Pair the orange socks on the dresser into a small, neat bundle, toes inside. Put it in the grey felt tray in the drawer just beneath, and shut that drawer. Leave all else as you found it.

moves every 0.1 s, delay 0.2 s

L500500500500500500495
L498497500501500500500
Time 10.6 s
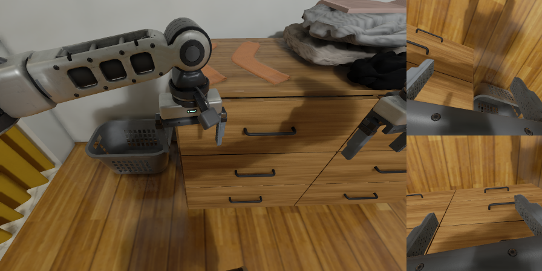C545 R592577313500600500401500483110e623504251 L495580320500600500402500483110e428534295

L495492500502501500479
L488484499505502500500
L482474499509502501461
L477466499511502501500
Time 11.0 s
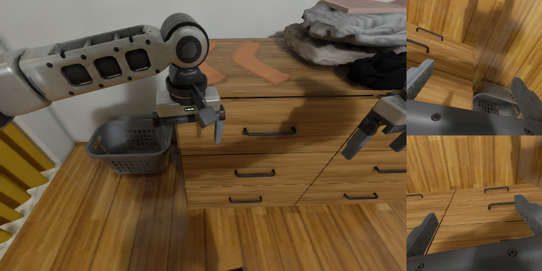C545 R592577313500600500401500483110e623504251 L494578320500600502401500484110e427533295

L475463499512503501463
L473461499512504501500
L473461498512504501485
L474462498512503501500e475479483
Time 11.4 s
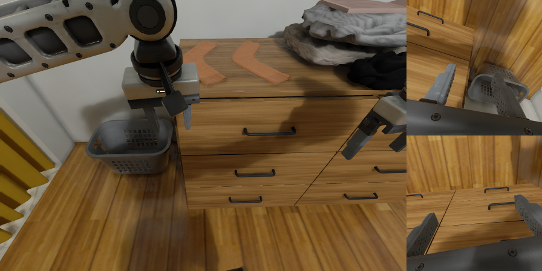C545 R592577313500600500401500483110e624504251 L484564320499598519401502488052e418526291

L476465499511502501495e477473480
L481471499508502501500e482475482
L488481499505502501500
L494491500503501501500
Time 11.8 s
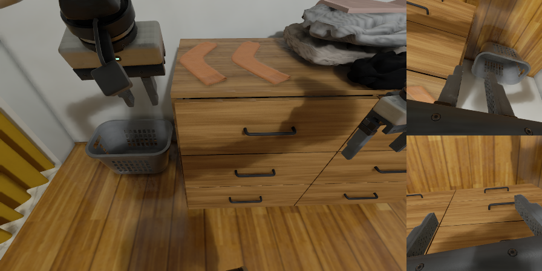C545 R592577313500600500401500483110e624504251 L473547319499593536400502492032e407516284

L497497500
hold
hold
hold
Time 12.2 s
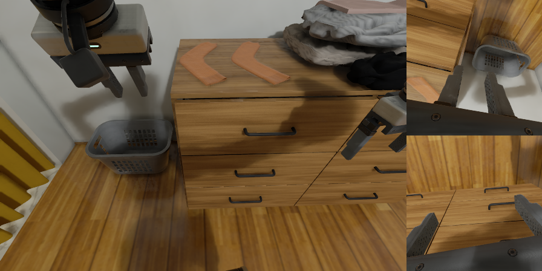C545 R592578313500600500401500483110e624504251 L470544319499592539400502494032e404513280

R500500501
R499501503502499500500
R498503508505498501500
R496504514508497502500
R493505520511496503500
R489504526514494503500e506518502
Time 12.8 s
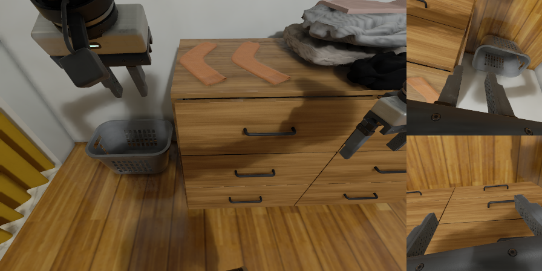C545 R592578314500600503402500481110e624505251 L470544319499592539400501494032e404513281

R486503531517492504500
R482501536520490505500
R476497539523489505500e505523506
R469491541526487507500e505526506
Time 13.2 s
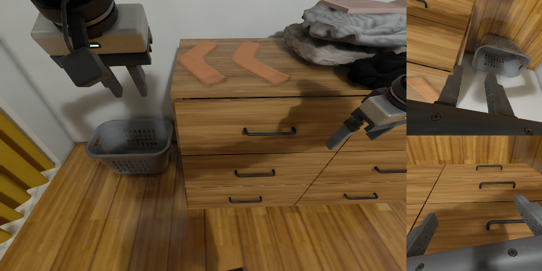C545 R587580325494597523404500473110e626511251 L470544319499592539400501494032e404513280

R462484542529485508500e504527507
R455475540532483508500e502529510
R447465536535480508500
R442453530538478508500
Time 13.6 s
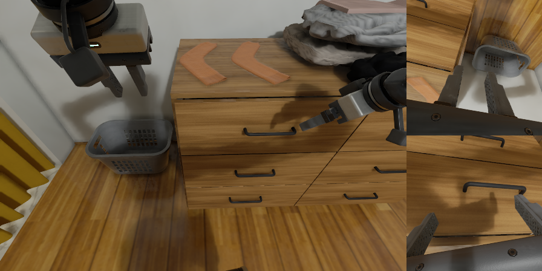C545 R575576342478581554410505456110e628522254 L470544319499592539400501494032e404513281

R439443520541476507500
R437433507545474506500
R438426492548473504500e493522518
R441424477550473501500e492517519
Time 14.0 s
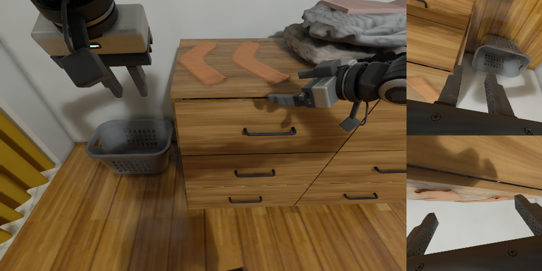C545 R551558355449540576427526437110e628535260 L470544319499592539400501494032e404513280

R446426462553474498500e491514520
R452435449555475496500e491510520
R457447437556475494500e489508521
R463462429557475492500e490505520
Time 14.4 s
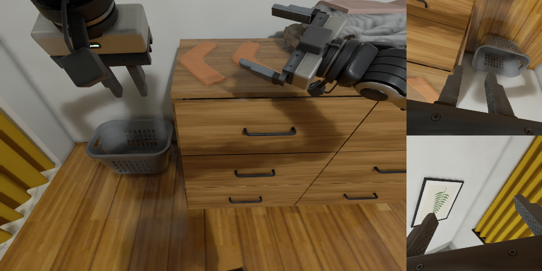C545 R526526347420487559450570448110e624543268 L470544319499592539400501494032e404513281

R469480427557476490500e489502521
R475497429556478488500
R482512434555478487500
R488525443553478486500
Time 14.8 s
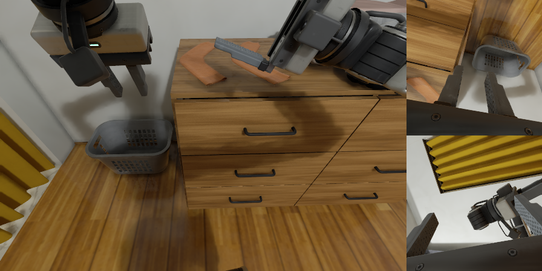C545 R509509318405470505470595507110e620545277 L470544319499592539400501494032e404513281

R494535456551480485500
R500542469548481484500
R505544481545482483500
R509543493542483482500e488486516
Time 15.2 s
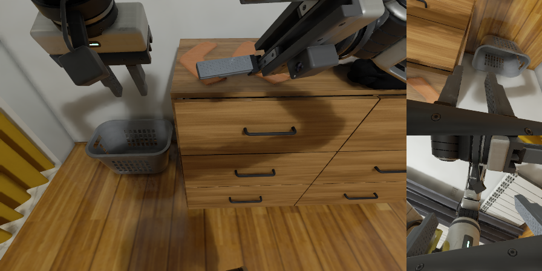C545 R503518293407504463476570568110e615543285 L470544319499592539400501494032e404513280

R513539503539485482500e490484513
R515533512535488482500
R516527517531490483500
R516521520528491484500
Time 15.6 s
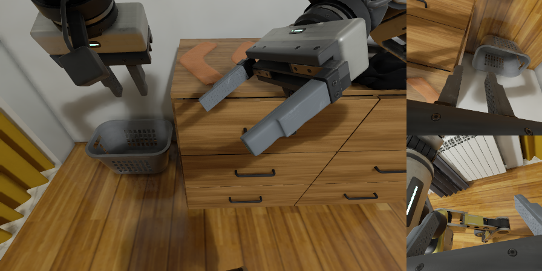C545 R507536289425553460468524591110e610537292 L470544319499592539400501494032e404513281

R516516521524493485500
R514511520521495486500
R512506518517496488500
R510503515513497491500
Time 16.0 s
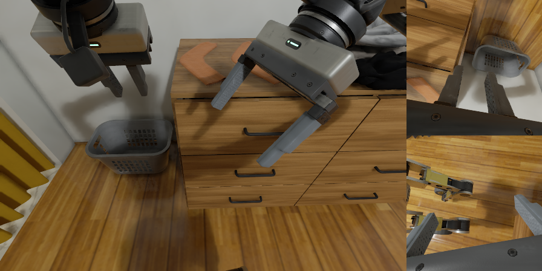C545 R513546297446582480457494590110e607533296 L470544319499592539400501494032e404513280

R508502512510499493500
R506501508507499495500
hold
hold
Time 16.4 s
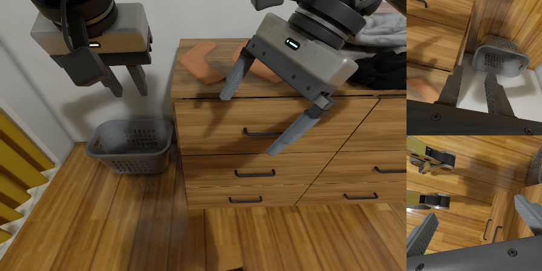C545 R518548304459591496452482586110e605529297 L470544319499592539400501494032e404513280

hold
B500500498
R500500500 B500500491
B500500481
B500500470
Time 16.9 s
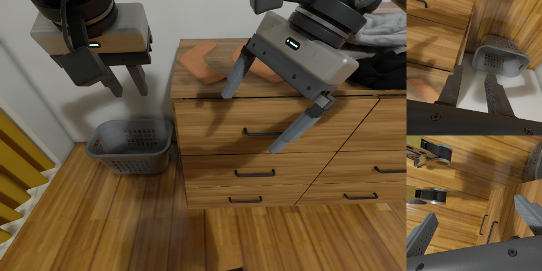C545 R519548305461592498451481585110e604529298 L470544319499592539400501494032e404513280

R501500500 L501500500 B500500460
B500500450
L501500500 B500500442
L501500500 B500500435
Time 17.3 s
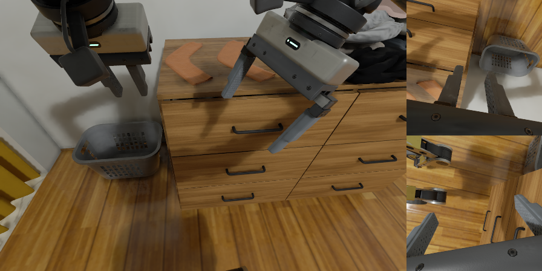C545 R519548305461592498451481585110e605529298 L470544319499592539400502494032e404513281

B500500429
R501500500500501500500 B500500424
B500500421
B500500420
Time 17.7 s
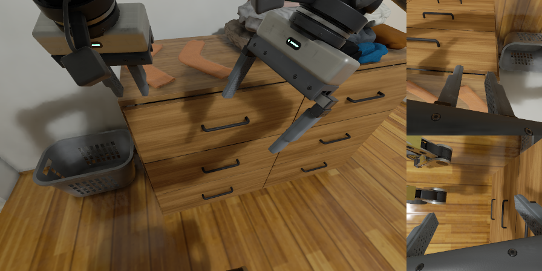C545 R519548305461592498451481585110e605529297 L471544319499592539400501494032e404513281

B500500420
B500500421
B500500424
B500500429
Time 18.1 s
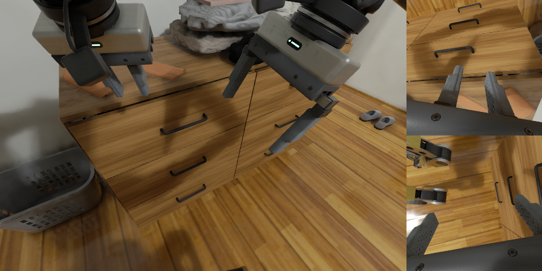C545 R519548305461592498452481585110e605529297 L471544319499592539400501494032e404513281

B500500435
B500500441
B500500449
R499500500 B500500458
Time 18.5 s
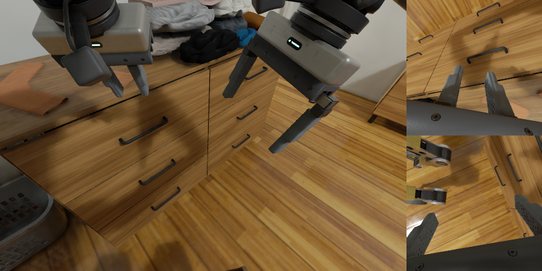C545 R519548305461592498452481585110e605529297 L471544319499592539400501494032e404513281

B500500469
B500500479
L499500500 B500500490
R499500500500499500500 B504500497
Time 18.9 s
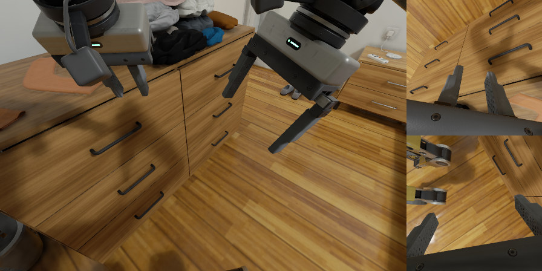C545 R519548305461592498452481585110e605529297 L471544319499592539400501494032e404513281

L499500500 B514500501
B526500501
B538500500
B549500500
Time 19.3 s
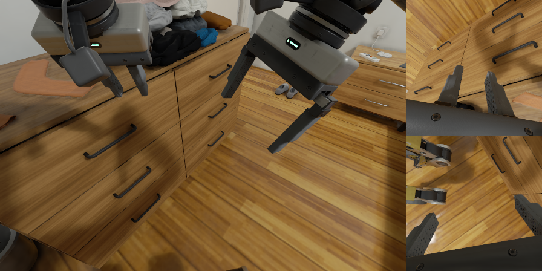C545 R519548305461592498451481585110e604529298 L470544319499592539400501494032e404513281

B557500500
B562500500
B564500500
B564500500
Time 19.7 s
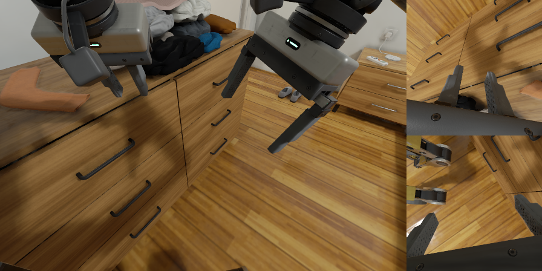C545 R519548305461592498451481585110e604529298 L470544319499592539400501494032e404513281

B562500500
B557500500
B550500500
B540500500
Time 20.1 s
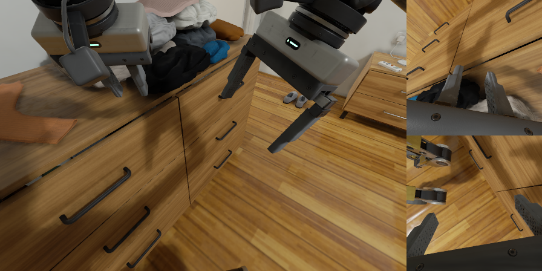C545 R519548305461592498451481585110e604529297 L470544319499592539400501494032e404513280

B529500500
B516500500
B505500502
B500500511
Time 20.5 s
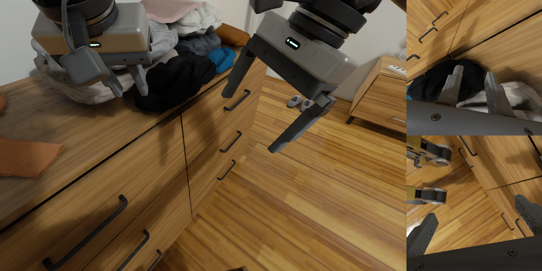C545 R519548305461592498451481585110e604529297 L470544319499592539400501494032e404513280

B499500526
L499500500 B500500541
R499500500 B500500554
L499500500 B501500563
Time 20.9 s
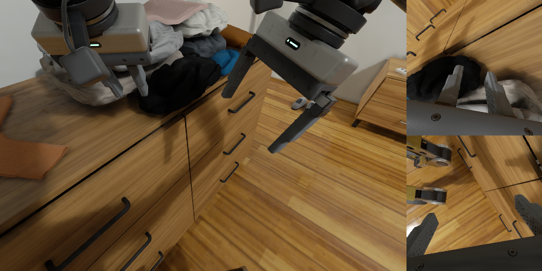C545 R519548305461592498451481585110e604529298 L470544319499592539400501494032e404513281

L499500500 B501500570
B500500573
B500500572
B500500567
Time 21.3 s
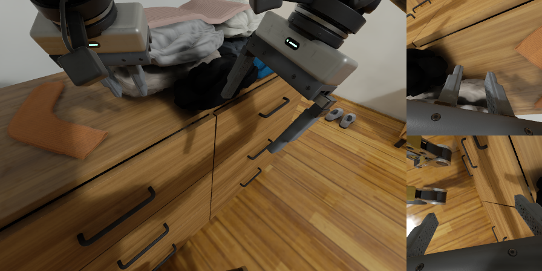C545 R518548305461592498451481585110e604529298 L470544319499592539400501494032e403513280

B500500560
B500500549
B500500536
B500500521
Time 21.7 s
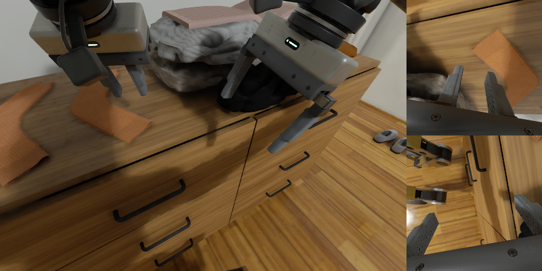C545 R518548305461592498451481585110e604529298 L470544319499592539400502494032e403513280

L501500500
R501500500
hold
hold
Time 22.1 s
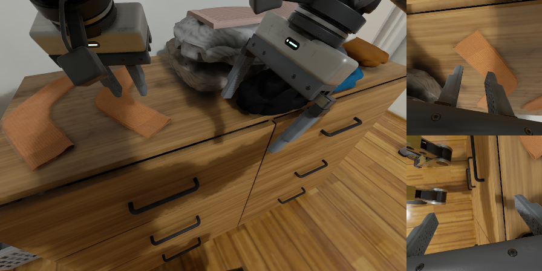C545 R518548305461592498451481585110e604529298 L470544319499592539400502494032e404513280

hold
R493500500500502501497 L493501504501500500500
R483501499499506502487 L485502509502501500500
R469502498498510503500 L472503516503502500500
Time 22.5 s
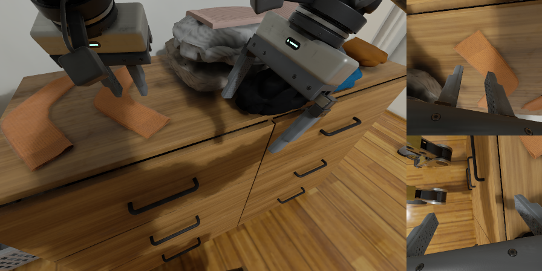C545 R519548305461592498451481585110e604529298 L470544319499592539400501494032e404513280

R458502498497514504490 L462504521505502500500
R450502498497517504500 L454505525506502500500
R447502497496518505489 L452505526506503500500
R447502497496518506500 L452505527506503500500
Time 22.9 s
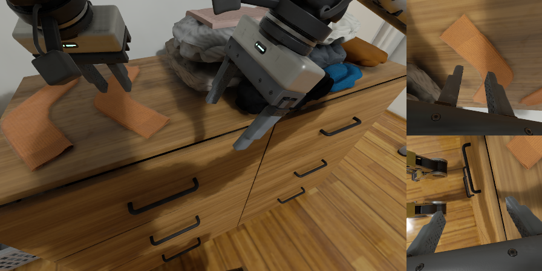C545 R507549304457590501464482591087e596528304 L459545325500590543400502496032e396517275

R447502498497519506490 L453505527506502501500
R447502498497519505500 L453505527506502501500e483509478
R447502498497518505489 L453505526506502500500
R447502498497518506500 L452504526507502500500
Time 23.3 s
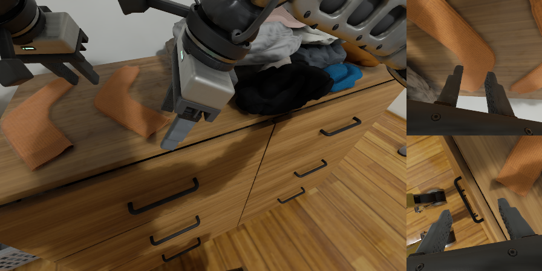C545 R484550303452587509491485598066e577525312 L439547337501586551400502500032e386523265

R447502498496519506490 L452505527506503500500
R447503498496519506500e450491498 L453505527506503501500
R448503499497518506490 L453505526506502501500
R450502499497518505500 L455504525506502500500
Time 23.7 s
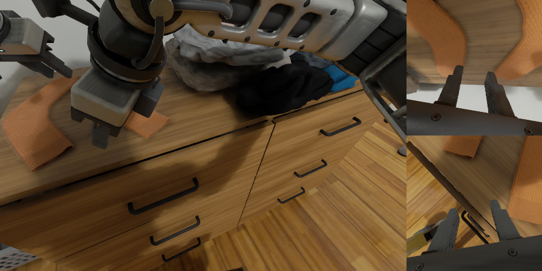C545 R461551302449584518519491598045e555521315 L419549348504581558400502504032e381528258

R454502499497516505497 L458504524506502500500
R466501499498512504500 L468503518505502500500
R479500500499508503500 L480501511
R490500501 L492500505502500501500
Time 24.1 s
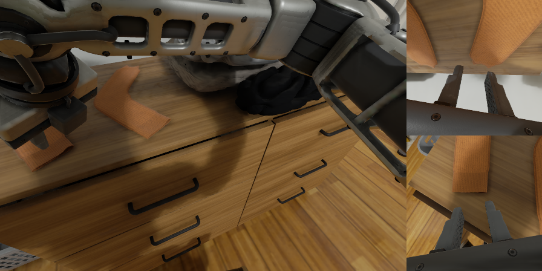C545 R440552301449582527543498590032e535519312 L399552359505576564400501507032e380531257

L498500502
R500500500500500500500 L500500500500500500500
L500500500
hold
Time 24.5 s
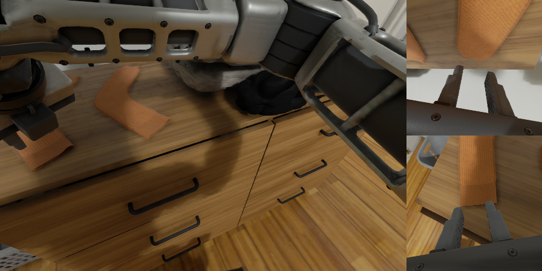C545 R434552301449581529550500587032e529518310 L394552362506574567400500508032e380532257

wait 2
L501500500
hold
L501500500
hold
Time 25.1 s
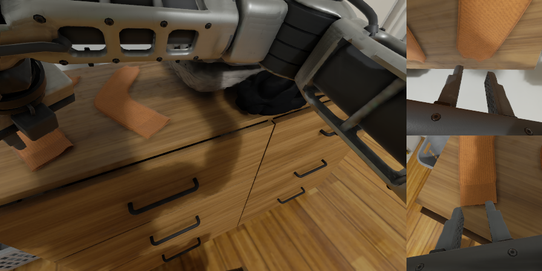C545 R434552301449581529550500587032e529518310 L394552362506574567400500508032e380532257

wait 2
R497504502 L500504505
R493510505 L501510512
R488519509 L502520521
R484526512500501500500 L503527528e513506521
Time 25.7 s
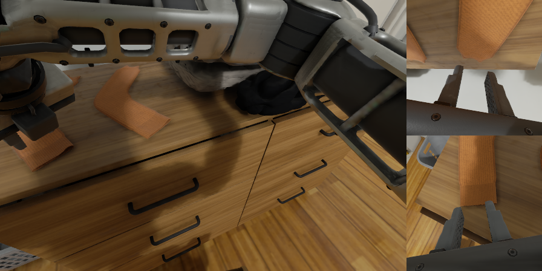C545 R434553301449581530550500587032e529519310 L394553363506574567400500508032e380532258

R483530513 L503530531e516506523
R485528511 L503528527
R491522507 L502522516
R496515503 L501515507
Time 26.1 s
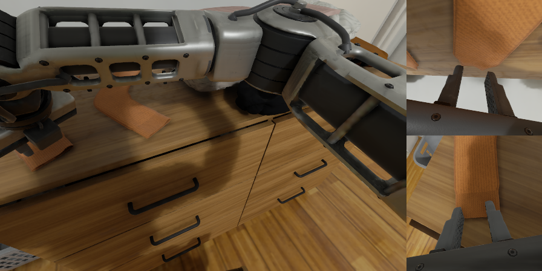C545 R427563306450581530551500586032e524524309 L395563374506574566400500509032e386534266

R499509500 L500509502
R500507500500500500490 L500507500500500500490
R500508500499500500490 L499508499499500500490
R500508501499500499490 L499508499499500500490
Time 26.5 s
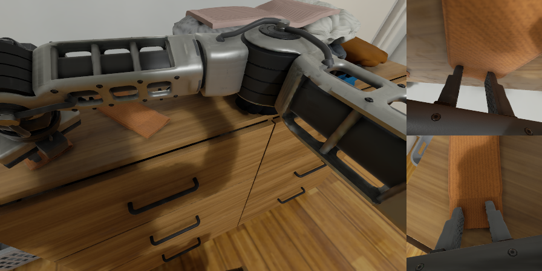C545 R425569308449581530551500586032e523528309 L396569378506574567400500509032e388537270

R501509501499500498490 L499509500499500500490
R501510501499500498493 L498509500498500500491
R501510501499501498494 L498510500498500500494
R500511501499501498495
